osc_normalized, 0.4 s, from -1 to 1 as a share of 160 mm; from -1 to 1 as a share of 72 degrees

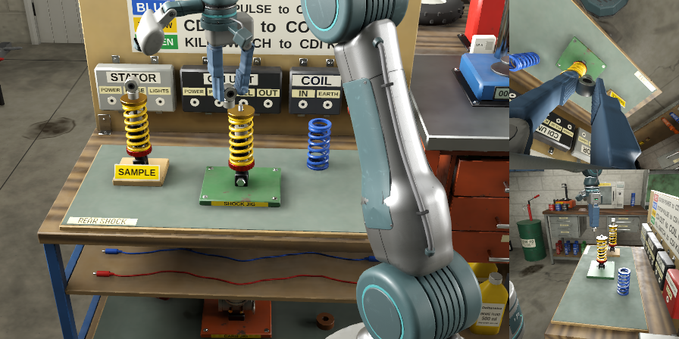R 571 155 265, 0 -1 -100, -12 99 -1, 27. Base. Camera -538 370 777, 83 -21 -52, -24 -97 0

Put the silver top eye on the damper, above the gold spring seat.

[0.159, -0.154, 0.102, 0.008, 0.002, 0.060, 1.00, 0.000, 0.000, 0.000]
